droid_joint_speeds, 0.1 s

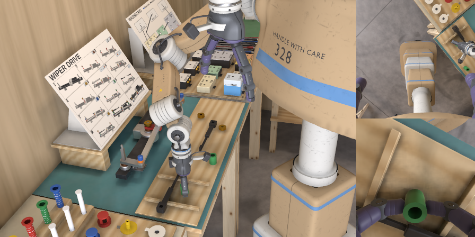R joints 53 32 -94 85 -62 -29 76, 310 -244 13, 0 0 -100, 48 88 0, 19, tips 0 -19 130, 0 17 130. L joints 152 -12 -125 78 -50 69 -84, 347 21 526, 0 0 -100, 0 -100 0, 126, tips 0 75 146, 0 -74 147. Torso joints 721. Base. Camera 802 607 915, -42 -73 -54, -84 54 -7

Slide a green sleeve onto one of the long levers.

[0.11, 0.12, 0.08, 0.27, -0.24, 0.00, 0.19, 0.96, 0.000, 0.000, 0.000, 0.000, 0.000, 0.000, 0.00, 0.00, 0.00, 0.00, 0.00, 0.00, 0.00, 0.00, 0.000, 0.000, 0.000, 0.000, 0.000, 0.000, 0.000, 0.000, 0.000, 0.00]
